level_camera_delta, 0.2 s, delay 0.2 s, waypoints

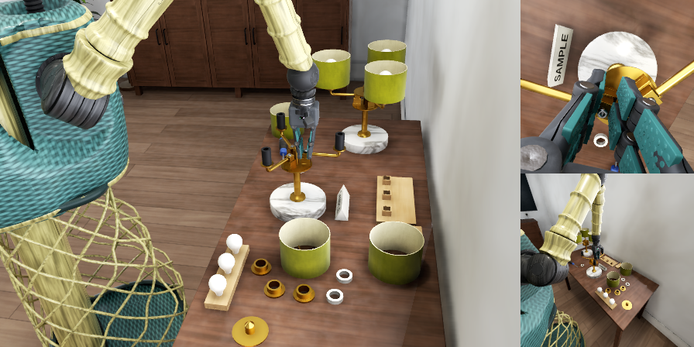R 79 715 1244, 0 100 0, -98 0 19, 15. Base. Camera 937, -4 53 84, 100 7 0

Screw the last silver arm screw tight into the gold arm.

R514501503500410500500 B500500501
